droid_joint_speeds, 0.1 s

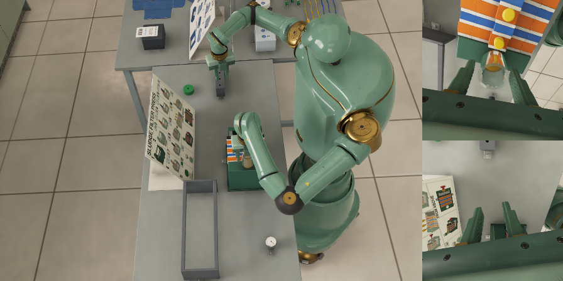R joints 50 70 -35 126 136 -137 10, 367 -344 238, -2 -1 -100, -100 0 2, 32. L joints 78 24 -72 115 127 -133 -147, 392 67 215, 0 -1 -100, -98 21 -1, 56. Torso joints 340. Base. Camera 668 910 1584, -10 -57 -81, -96 27 -7

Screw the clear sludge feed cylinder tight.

[0.01, -0.01, -0.01, 0.00, 0.00, -0.01, 0.02, 0.71, 0.31, 0.05, -0.34, -0.01, -0.11, 0.45, 1.85, 0.48, 0.001, 0.000, 0.000, 0.00]
